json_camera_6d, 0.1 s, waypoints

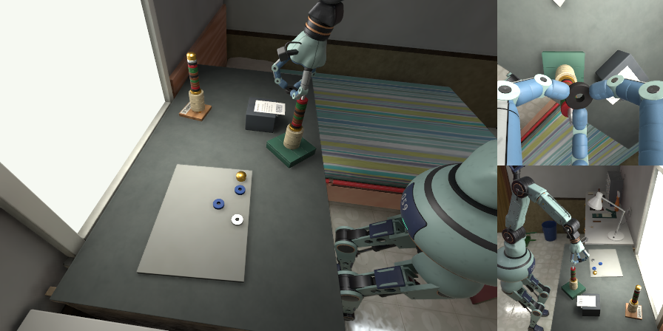R 113 -203 632, -24 60 77, -13 -80 58, 26, tips 0 -22 132, 18 10 132, -18 10 132. Base. Camera 573, 5 -67 -74
{"arm": {"position": [0.113, -0.203, 0.632], "rotation": [-0.962, -0.034, -0.270, -0.135, -0.803, 0.581], "gripper": 0.026, "thumb": [0.000, -0.022, 0.132], "index": [0.018, 0.010, 0.132], "middle": [-0.018, 0.010, 0.132]}, "base": [0.000, 0.000, 0.000]}

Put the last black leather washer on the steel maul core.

{"arm": {"position": [0.159, -0.223, 0.647], "rotation": [-0.968, -0.062, -0.244, -0.097, -0.803, 0.588], "gripper": 0.011, "thumb": [0.000, -0.016, 0.128], "index": [0.008, 0.004, 0.126], "middle": [-0.009, 0.005, 0.126]}, "base": [-0.001, -0.001, 0.000]}
